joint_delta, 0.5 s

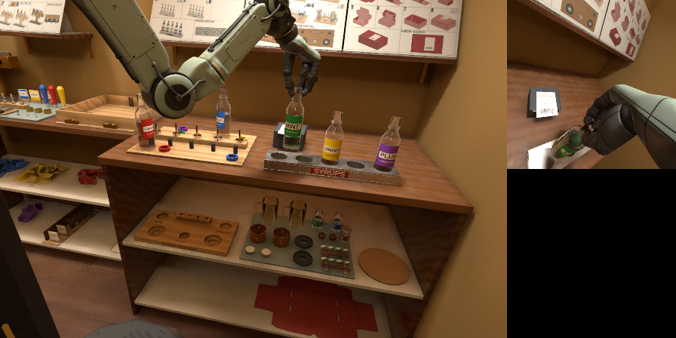R joints 10 23 108 -3 -92 5, 681 -96 262, 3 0 -100, 96 -27 3, 17, tips 20 37 149, 31 72 150, 8 74 150, -13 52 67. Torso joints 787. Base. Camera -76 -617 439, 66 60 -45, 69 -72 4

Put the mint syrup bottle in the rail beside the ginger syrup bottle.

R543518436522550468485t504526491i497487495m499488495r500499500 B500500500
